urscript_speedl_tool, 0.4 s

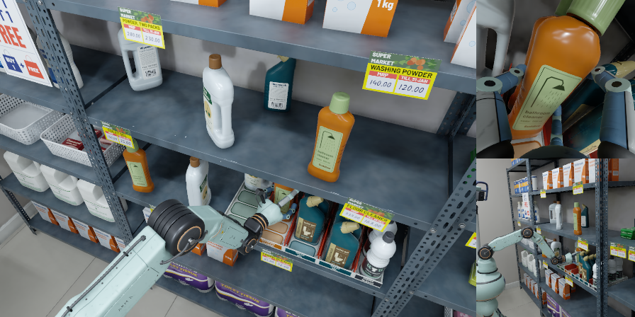R 177 932 797, 66 0 75, 75 3 -66, 93, tips 0 -56 147, 45 29 148, -45 29 147. Base. Camera 1071, 0 69 72, 100 0 0

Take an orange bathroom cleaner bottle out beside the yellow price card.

speedl(in_tool([0.012, 0.000, 0.000, 0.00, 0.00, 0.00]), a=5)
rq_move(115)
set_thumb([0.000, 0.000, 0.000])
set_index([0.000, 0.000, 0.000])
set_middle([0.000, 0.000, 0.000])
set_base([0.000, 0.000, 0.000])
